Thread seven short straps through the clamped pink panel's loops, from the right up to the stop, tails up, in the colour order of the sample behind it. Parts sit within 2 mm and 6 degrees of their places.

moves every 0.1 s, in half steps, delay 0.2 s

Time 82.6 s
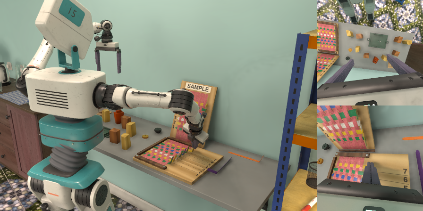C520 R546693610508582557573534441000e521595513 L425607684500600500408500538128e358553654

R491500508
hold
R497500503
hold
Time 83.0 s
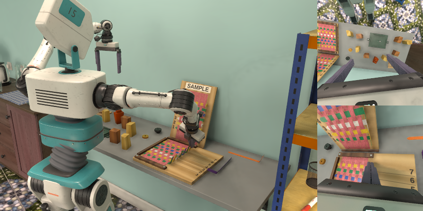C520 R544693612508582557573533441000e521596514 L425607684500600500408500538128e358553654

R497500503500500500530
hold
hold
R500502500501500502500
hold
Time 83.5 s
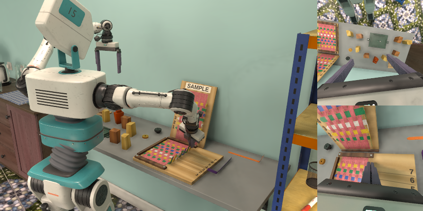C520 R543693612508582556573533441023e521596514 L425607684500600500408500538128e358553654

hold
R502496499
R502484493
R504468483
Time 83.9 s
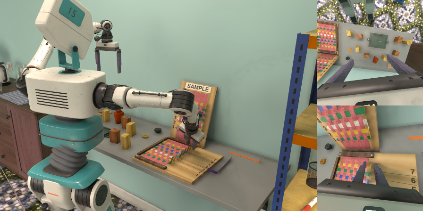C520 R543693612508582557573534441030e521596514 L425607684500600500408500538128e358553654

R515448464
R525434446
R534434431e453478440
R540442426500500500540
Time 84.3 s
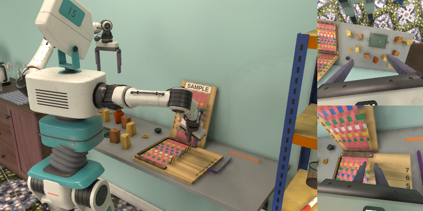C520 R546685606508582557573534441030e516589507 L425607685500600500408500538128e358553654

R540450428
R536458437
R526472456
R515484472
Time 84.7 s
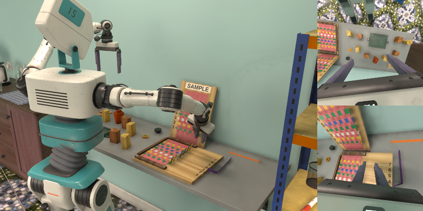C520 R554672591508582557573534441053e506588496 L425607684500600500408500538128e358553654

R509494485
hold
hold
hold
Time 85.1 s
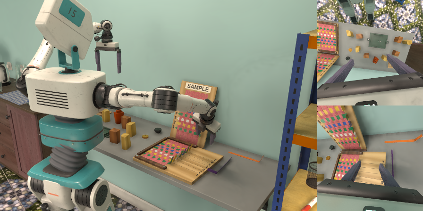C520 R557669585508582557573534441070e504588494 L425607684500600500408500538128e358553654

R508516501
R518534503
R532558505
R542578504
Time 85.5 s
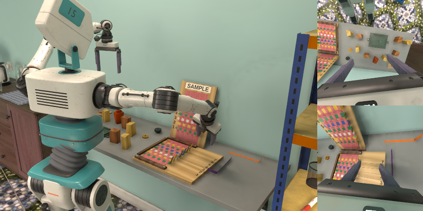C520 R559673586508582557573534441070e506589496 L425607684500600500408500538128e358553654

R547586503
R544582503
R531568500
R520554496
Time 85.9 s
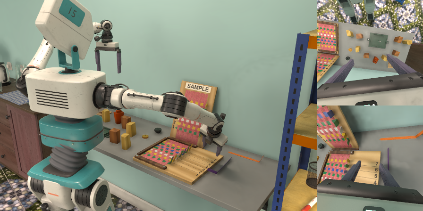C520 R568690586508582557573534441070e515597504 L425607684500600500408500538128e358553654

R515534493
R514518491
R514508489
R515502487
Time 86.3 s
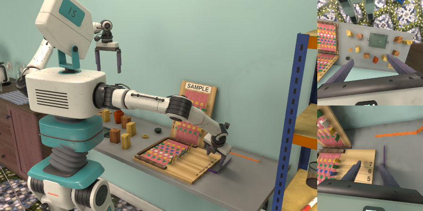C520 R572698585508582557573534441070e518600509 L425607684500600500408500538128e358553654

R515500487
R514500489
R514500489
R511500491
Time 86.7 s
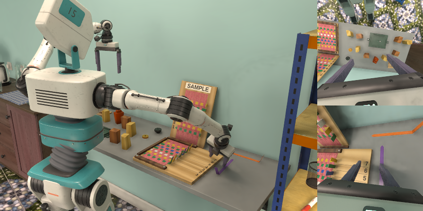C520 R575699583508582557573534441070e519601509 L425607684500600500408500538128e358553654

R506500495
hold
hold
R490486498
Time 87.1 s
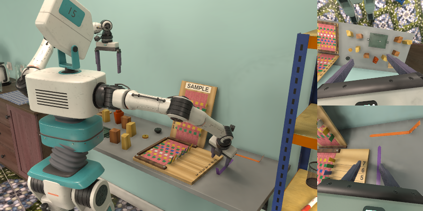C520 R577699581508582557573534441070e519601510 L425607684500600500408500538128e358553654

R476468493
R457446489e465478451
R442426486
R436416483
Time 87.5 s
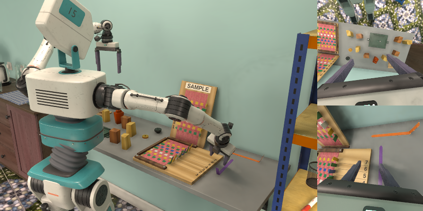C520 R572692580508582557573534440070e514598503 L425607685500600500408500538128e358553654

R435416484
R439422486
R446432488
R461450491
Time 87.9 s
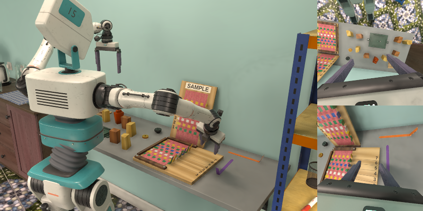C520 R558674576509582556573533440070e502587492 L425607684500600500408500538128e358553654

R475470495
R490488498
R497498500
hold
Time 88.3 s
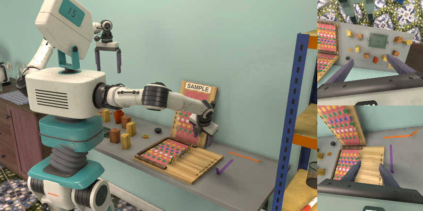C520 R552667575509582556573533440070e496583489 L425607684500600500408500538128e358553654

hold
hold
hold
hold
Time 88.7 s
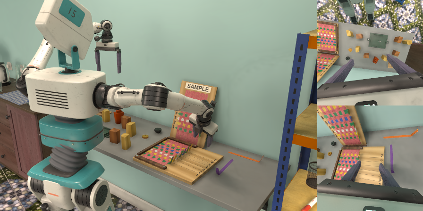C520 R552667575508582557573534441070e496583489 L425607684500600500408500538128e358553654

hold
hold
hold
hold
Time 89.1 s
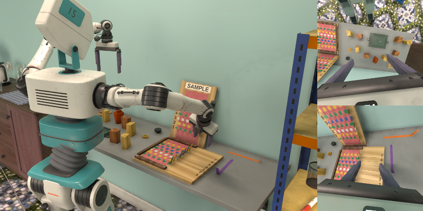C520 R552667575508582557573534441070e496583489 L425607684500600500408500538128e358553654

done
